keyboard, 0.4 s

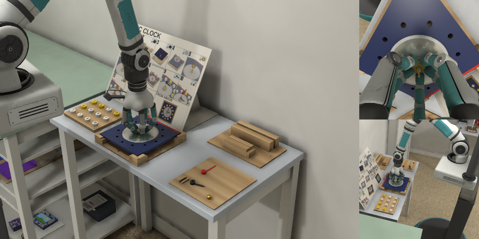R -143 874 1479, 0 100 0, 84 0 55, 19, tips 0 -18 146, 15 -6 146, 11 14 146, -9 16 146, -17 -5 146. Base. Camera 923, -1 49 87, 100 1 0

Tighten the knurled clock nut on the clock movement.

> f2 s1 e33 x15 index 2 2 1 middle 0 1 0 ring 0 -1 0
